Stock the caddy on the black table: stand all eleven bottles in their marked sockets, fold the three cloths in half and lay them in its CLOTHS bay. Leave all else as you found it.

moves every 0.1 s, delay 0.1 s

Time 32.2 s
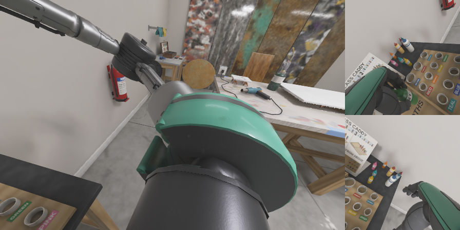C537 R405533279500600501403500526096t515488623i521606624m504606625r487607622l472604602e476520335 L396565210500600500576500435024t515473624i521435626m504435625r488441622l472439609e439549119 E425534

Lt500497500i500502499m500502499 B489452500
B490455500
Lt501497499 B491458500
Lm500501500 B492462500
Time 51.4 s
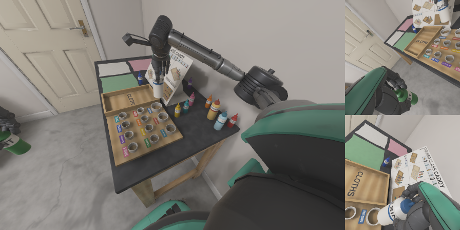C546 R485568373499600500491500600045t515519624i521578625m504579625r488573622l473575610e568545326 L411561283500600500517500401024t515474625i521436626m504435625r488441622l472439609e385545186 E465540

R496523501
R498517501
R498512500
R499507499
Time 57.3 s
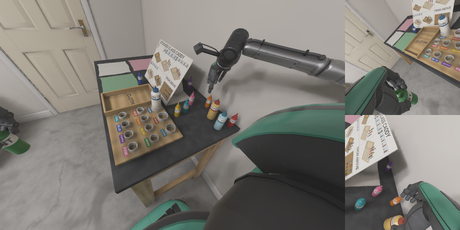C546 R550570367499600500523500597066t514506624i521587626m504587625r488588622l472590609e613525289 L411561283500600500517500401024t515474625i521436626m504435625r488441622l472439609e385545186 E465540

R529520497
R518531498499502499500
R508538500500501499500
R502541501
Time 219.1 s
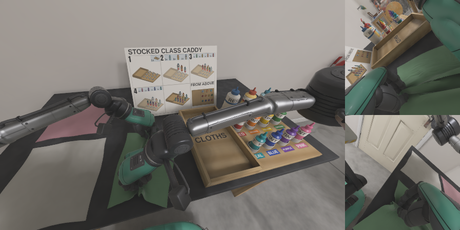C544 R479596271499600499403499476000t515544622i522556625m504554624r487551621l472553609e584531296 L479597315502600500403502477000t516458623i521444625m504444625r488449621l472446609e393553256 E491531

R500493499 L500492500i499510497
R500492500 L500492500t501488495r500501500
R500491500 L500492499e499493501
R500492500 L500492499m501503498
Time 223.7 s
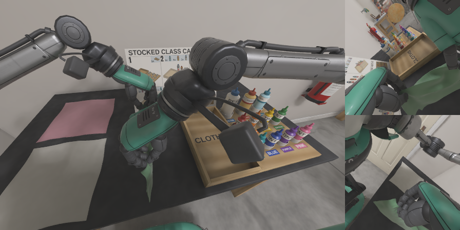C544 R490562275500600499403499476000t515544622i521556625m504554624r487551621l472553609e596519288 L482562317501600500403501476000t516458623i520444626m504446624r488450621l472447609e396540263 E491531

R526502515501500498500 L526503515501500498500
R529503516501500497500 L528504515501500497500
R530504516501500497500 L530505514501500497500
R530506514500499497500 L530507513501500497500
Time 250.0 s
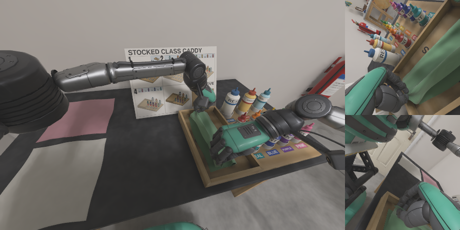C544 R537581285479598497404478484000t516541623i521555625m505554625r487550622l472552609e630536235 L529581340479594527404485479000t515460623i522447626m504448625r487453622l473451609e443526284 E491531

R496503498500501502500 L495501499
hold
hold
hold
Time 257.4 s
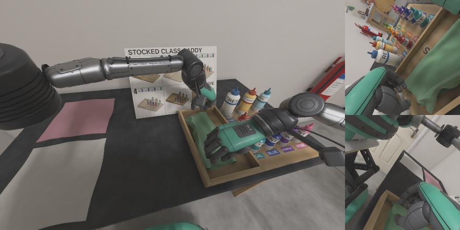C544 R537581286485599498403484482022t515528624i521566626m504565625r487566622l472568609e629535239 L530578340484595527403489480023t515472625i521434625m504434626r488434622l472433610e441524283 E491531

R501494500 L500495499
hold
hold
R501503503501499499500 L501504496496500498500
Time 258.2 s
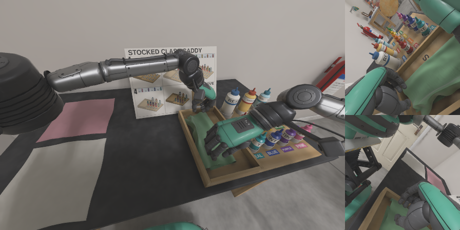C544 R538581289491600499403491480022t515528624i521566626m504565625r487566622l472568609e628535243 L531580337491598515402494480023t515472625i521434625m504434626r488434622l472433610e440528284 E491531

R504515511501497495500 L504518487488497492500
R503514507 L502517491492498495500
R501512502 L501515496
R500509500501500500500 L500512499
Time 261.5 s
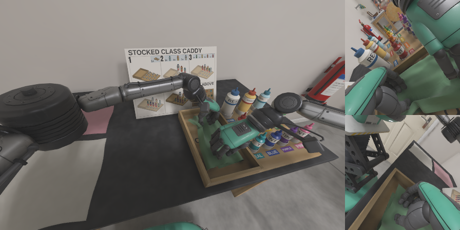C544 R547592296497600500403497476021t515529625i521565625m504565625r487566622l472568609e628536245 L540593333501600499403501477021t515471624i521435625m503435625r488434622l472433610e446539284 E491531

Rt500500499 Lt500496499i500502499m501500500r500505500l500505500
Rt500497499i500502500m500502500r500502500l500502500 Lt500494499i500503499m501501500
R500498500t500492499i500507500m500507500r500507500l500507500 L500498500t500498500i499500500m500499500r499500500l500500499
R500496500t501491500m500506500l500506500 L500495500t500506501i500495501m500496501r500493500l500493500
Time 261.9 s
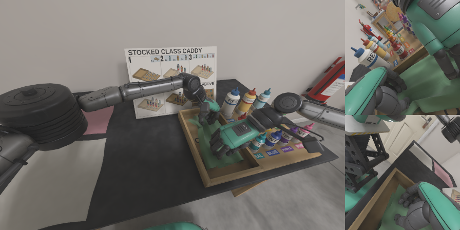C544 R547592296497600500403497476024t515527624i521566625m504567625r487567622l472569609e628536245 L541593333501600499403500477016t515467623i521437624m504435624r488438622l472437610e446539284 E491531

R500492500t500494500i500504500 L499490500t500511501i500492501m500494501r500491500l500491500
R498489499t500499500 L498486499i500493501r500492500l500492500
R495488498t500501500 L495485498i500496500m500497500
R491489497 L491486498
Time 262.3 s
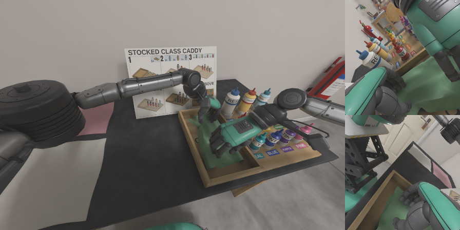C544 R546588295497600500403497476036t515521624i521572625m504572625r487573622l472574609e628535244 L540589333501600499403500477033t515477624i521429626m504429625r487429622l472427609e446537284 E491531

R487492496500500499500 L486490497l500499500e484491499
R484494495 L484494496501500500500
R485497495 L484497497
R488499495 L487499497
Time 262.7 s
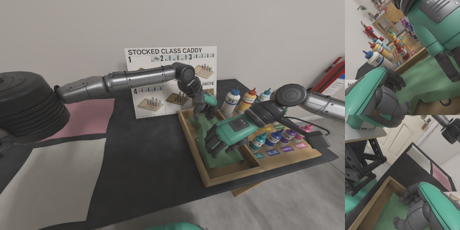C544 R541585293498600500403498476035t515521624i521572625m504572625r487573622l472574609e628535247 L534585331501600500403501477035t515478624i521428625m504428625r487428622l472426609e440534284 E491531

R492501496 L492500498
R495501498 L496501499
L498501500
hold
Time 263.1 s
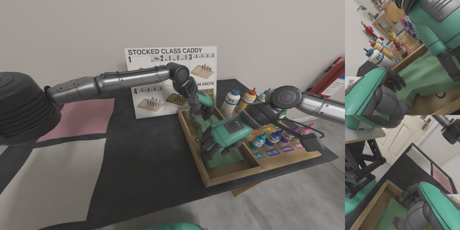C544 R538585292498600500403498476035t515521624i521572625m504572625r487573622l472574609e627535249 L531585331501600500403501477035t515478624i521428625m504428625r487428622l472426609e435534283 E491531

hold
R499503498500500499500t500502500i500498500m500498500r500497500l500497500 L500504500t500501500i500499500m500499500r500499500l500499500
R498507496i500499500m500499500r500496500 L501509501499500502500
R498510495500500499500t500508499i500496500m500498500 L502511502499500503500
R499510495500500498500t499500500i500501500m501500500 L503510503499500502500
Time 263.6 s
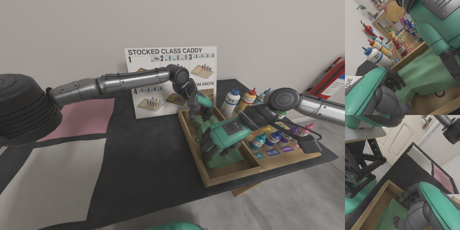C544 R537587291499600500403499476033t515523624i521571625m504571625r487570622l472572609e627535250 L531587331500600499403500477036t515479624i521427625m504427625r487427622l472425609e436535283 E491531

R499509496t500505499i500497499m500498499 L502510502
R499507498t500499501i500499500m500498500 L500509500
R499505499t500503500i500497500m500500501r500496500l500495500 L500506499
R499504500t501509498i500495499m500499500r500495500 L500504500
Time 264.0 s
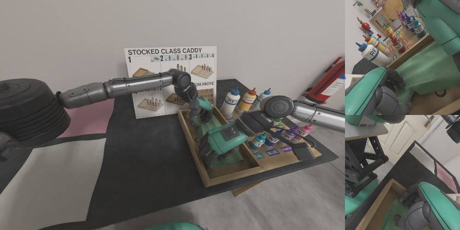C544 R537590290500600500403500476026t515527624i521568625m504567624r487569622l472571609e627535250 L531592332498600498403497477037t515479624i521427625m504427625r487427622l472425609e438537284 E491531

R500503500t500499500i500501500m500502501r500501500l500501500 L500502500
R500503500i500502501m500503501 L499501500
Ri500503501m500504501
Rt500497501m500504501
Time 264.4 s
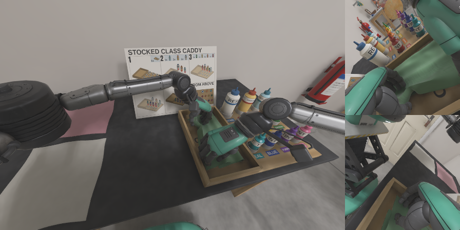C544 R537592290500600500403500476024t515528624i521567625m504566625r487568622l472570609e627536250 L531593332498600499403498477037t515479624i521427625m504427625r487427622l472425609e438537284 E491531

Rt500497501
Rt500496501m500504501
hold
R500501500500500500500t499496501 Lm499500500
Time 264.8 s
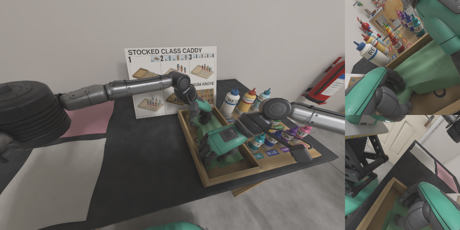C544 R537592290500600500403500476025t515527624i521568625m504567625r487569622l472571609e627536250 L531593332498600499403498477037t515479624i521427625m504427625r487427622l472425609e438537284 E491531

Rt499495501m500504501
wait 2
Rt500495500
Rt500499500i500498500m499500500r500498500l500498500 Lt500499500i500502500m500501500r500502500l500502500
Rt500504500i500495500m500495500r500495500l500495500 Lt500493500i500507500m501507500r500507500l500507500
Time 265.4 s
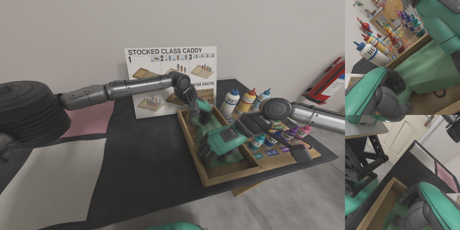C544 R537592290500600500403500476028t515525624i521568625m504569626r487569622l472571609e627536250 L531593332498600499403498477037t515479624i521427625m503427625r487427622l472425609e438537284 E491531

Ri500495500r500495500l500495500 Lt500489500i500512500m501512500r500512500l500511500
R501501500t500505500i500495500m500494500r500495500l500495500 Lt500497500i500501500m500501500r500505500l500504500
Rt500505500 Lt500491498i500505499m500502499r500505500l500505500
R501501500t501505499i500497499m500498499r500494500l500494500 Lt501485496i500508498m500504499r500504500l500504500
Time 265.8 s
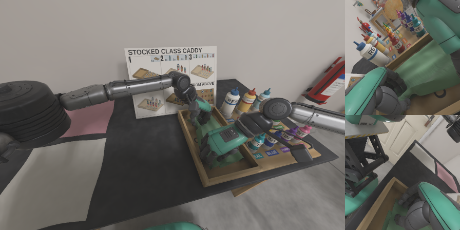C544 R537592290500600500403500476019t515529625i521562626m504563626r487562622l472564609e627536250 L531593332498600499403498477022t515471624i521434625m504434625r487436622l472434609e438537284 E491531

R501501500t501512497i500494498m500497499r500494500l500494500 Lt501484496i500510498m500506499
Rt502517495i499491497m500495498 Lt501490497
Rt501513496 Lt500494498i500504499m500503499r500503500l501503500
R500500500t501505498i500497499r500498500l501498500 Lr500503500
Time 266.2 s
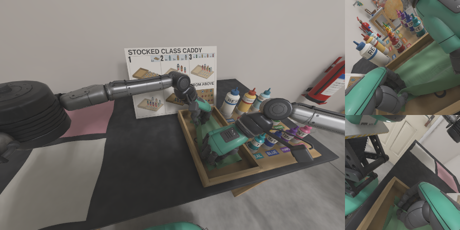C544 R538592290500600500403500476001t516541622i521556624m504558624r487556622l472558609e627536249 L531593332498600499403498477001t516457621i521442624m504440624r487440622l472438609e438537284 E491531

Rt500502499i500498500 Lt500496499m500502500l500503500
Rt500499501i500499501m500501501 Lt500497499r500502500
Rt500497501i500500501l500499500 Lt500499500i499503499l500502500
Rt500497501r500499500l500499500 Lt500501501i500502500
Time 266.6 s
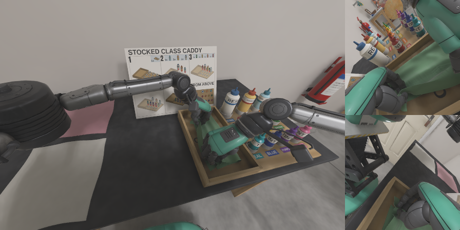C544 R538592290500600500403500476002t515540622i521556624m504558624r487555622l473557609e627536249 L531593332498600499403498477000t516457621i521442624m504441624r487443622l472441609e438537284 E491531

Rt500497501r500498500l500498500 Lt500503501i500501500r500501500
Rt500497501i500501500 Lt500504502i500500501m500500501
Rt500497501 Lt500504502m500499501r500501500l500501500
Rt500497501 Lt500504502
Lt499505501i500497500m500498500r500497500l500498500
Rt500500501i500499500m500499500 Lt499499501i500503501m500503501r500504500l500504500
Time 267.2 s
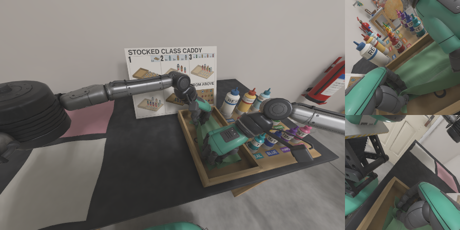C544 R538592290500600500403500476005t515537623i521557625m504558625r487553622l473555609e627536249 L531593332498600499403498477006t516462624i521443625m504441625r487445622l472443609e438537284 E491531

Rt501505499i500497500m500498500 Lt500496500r500505500l500505500
Rt501511496i500494498m500496499 Lt500495500i500505500m500505500r500506500l500506500
Rt501514495i500492497m501496499r500499500l500499500 Lt500495500i500507499m500506499r500506500l500505500
Rm501497499 L500500500t500496500i500507499m500506500
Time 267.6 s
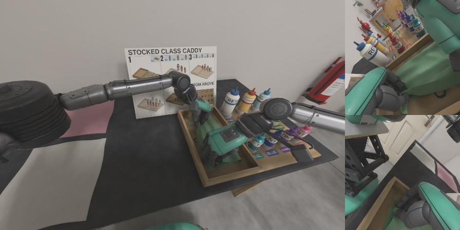C544 R538592290500600500403500476000t515540623i521555625m504556624r487553622l473554609e627536249 L531593332498600499403498477001t515461624i521445626m504444626r487449622l472448609e438537284 E491531

Lt500494500i500507499m500506500
Rm500497499r500499500 Lt500497499i500506498m500506499
Lt501491497i499506498m500503498
Lt501484494i499509496m501504497
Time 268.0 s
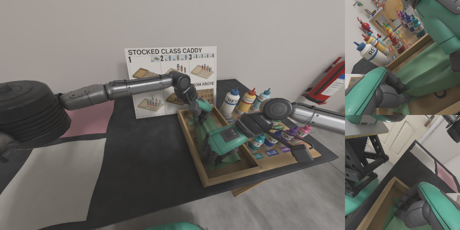C544 R538592290500600500403500476000t516541623i521555625m505555624r487552622l473554609e627536249 L532592332498600499403498477000t515462626i522448626m504448627r487453622l472451610e438537284 E491531

Rl500499500 Lt502477492i498512496m501506497
Lt502477492i499513495
hold
hold
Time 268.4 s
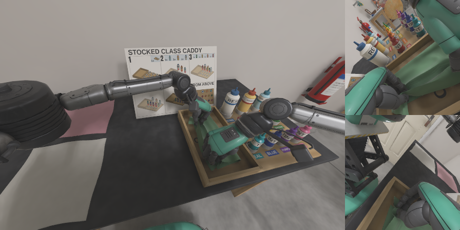C544 R538592290500600500403500476000t516541623i521555625m504555624r487551622l472553609e627536249 L531593332498600499403498477000t515461625i521448626m504448626r487453622l472451610e438537284 E491531

hold
Li496512495
hold
R501500500 L500499500
R501498500 L501498500
R501496500 L501496500
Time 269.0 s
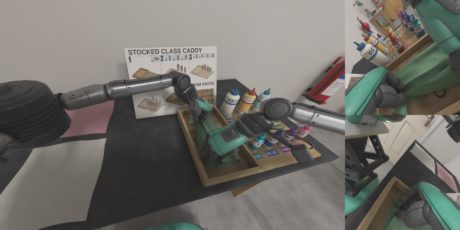C544 R538592290500600500403500476000t516541623i521555625m504555624r487551622l472553609e627536249 L531592332498600499403498477000t514459625i522448626m504448626r487453622l472451610e438537284 E491531

R501495500 L501494500
R502493500 L501493500
R502492500 L501492500
R502492501 L501492500
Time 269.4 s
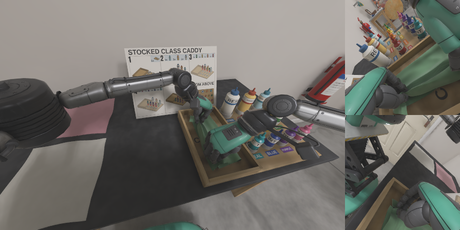C544 R539589290500600500403500476000t516541623i521555625m504555624r487551622l472553609e627535248 L532590332498600499403498477000t514459625i522448626m504448626r487453622l472451610e439536284 E491531

R502492501 L502492500
R502492500 L502493500
R502494500 L501494500
R501496500 L500496500
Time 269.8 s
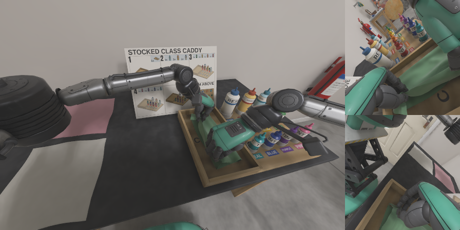C544 R539586290500600500403500476000t516541623i521555625m504555624r487551622l472553609e627535248 L533587332498600499403498477000t514459625i522448626m504448626r487453622l472451610e439535284 E491531

hold
hold
R501496500500500499500 L501495500500500499500
R504492500500500498500 L503490500501500498500
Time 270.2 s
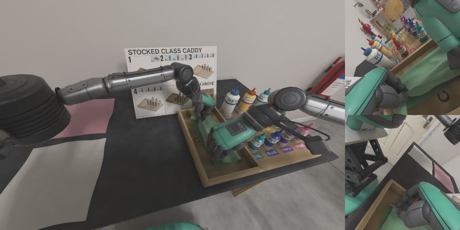C544 R540585291500600500403500476000t516541623i521555625m504555624r487551622l472553609e627535247 L533586332498600499403498477000t514459625i522448626m504448626r487453622l472451610e439535284 E491531

R506488501501500498500 L505485501501500497500
R507486501501500497500 L507483501501500496500
R508485501501500497500 L509483501501500495500
R510486501501500497500 L509483502502500494500
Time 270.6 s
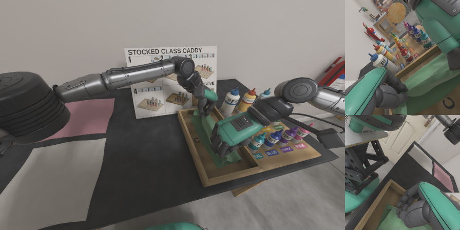C544 R542580291504600501403504476000t516541623i521555625m504555624r487551622l472553609e628534247 L535580332503600500403503477000t514459625i522448626m504448626r487453622l472451609e439534284 E491531

R511486502501500496500i499492497 L509484502502500494500e500495500
R511486502501500496500 L510484502502500494500
R512486502501500495500 L511483502502500493500
R514486503501500495500 L511482502502500492500
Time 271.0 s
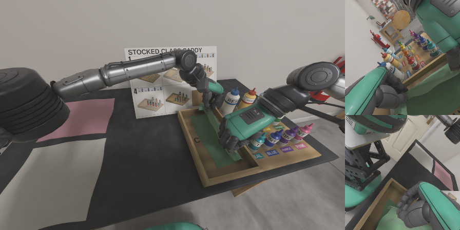C544 R547574292509600503403510476000t516541623i521555625m504554624r487551622l472553609e628534245 L540573334512599503404513477000t514459625i522448626m504448626r487453622l472451610e440532284 E491531

R515487503501500495500 L512484502502500491500i498513495
R515489503501500495500 L513487503502500491500
R516493503501500495500 L514493503502500492500
R518498504501500494500t501512496 L515498503502500492500
